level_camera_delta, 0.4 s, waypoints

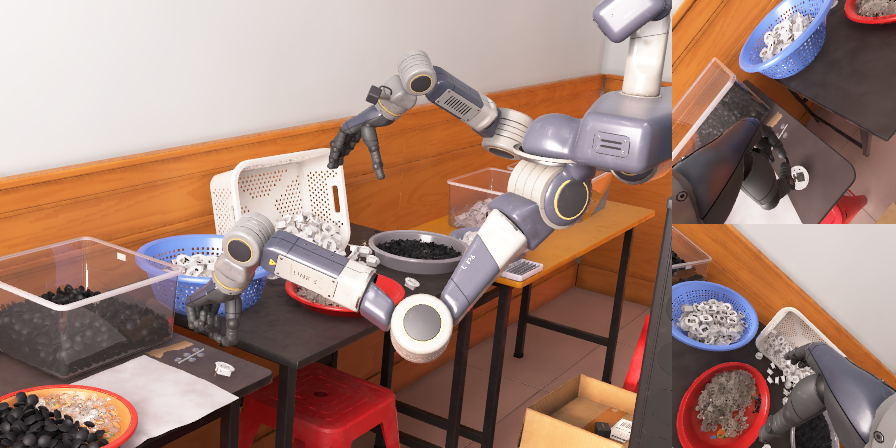R 70 437 1921, 0 100 0, -81 0 59, 96, tips 15 -12 123, 21 106 124, 4 106 125, -13 107 122, -28 104 102. L -152 672 1532, 5 99 -10, 60 -10 -80, 1, tips 18 -34 106, 19 -56 108, 7 -44 68, -10 -42 60, -22 -40 54. Camera 717, 2 28 96, 100 -7 0

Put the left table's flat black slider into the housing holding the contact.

R500500500500500500500 L503506487514508470499t500497499i500503499m500500500r500500500l500500500
